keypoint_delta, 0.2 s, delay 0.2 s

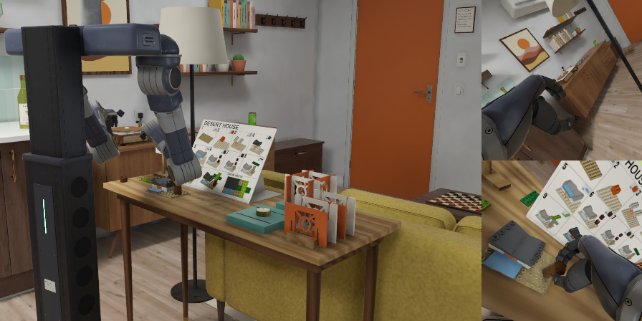R -244 454 1878, 0 100 1, 68 -1 73, 24, tips 14 27 124, 24 66 125, 7 66 125, -10 43 56, -22 42 51. L -577 311 2236, 1 82 57, -3 57 -82, 46, tips 15 -16 124, 24 -77 125, 7 -77 125, -10 -41 66, -21 -39 59. Base. Camera 523, 0 20 98, 100 0 0

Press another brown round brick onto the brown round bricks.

R500513499511499511490499489t502523492i498488496m500490496r500500500l500500500 L500500499500502497500497505t500500500i500500500m500500500r500500500l500500499 B500500500
